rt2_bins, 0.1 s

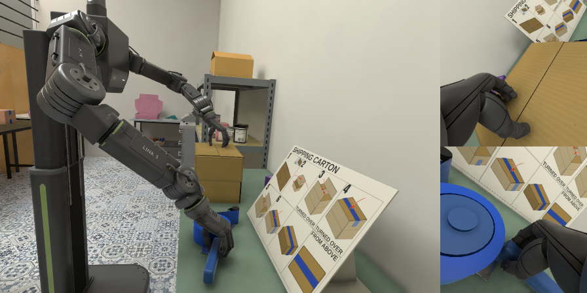R 479 -431 785, 0 0 -100, 98 -20 0, 16, tips 14 24 104, 18 53 105, 3 53 105, -10 52 102, -23 51 92. L 520 66 965, -3 -8 -100, -90 44 0, 47, tips 13 -11 105, 17 -69 106, 4 -72 104, -11 -71 102, -23 -73 92. Base. Camera 401 -973 1165, 12 97 -20, 99 -11 6

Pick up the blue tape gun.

0 128 128 128 128 128 128 249 128 128 128 128 128 128 128 128 128 128 128 128 128 128 128 128 128 128 128 128 128 102 128 128 128 128 128 128 128 128 128 128 128 128 128 128 128 128 128 128
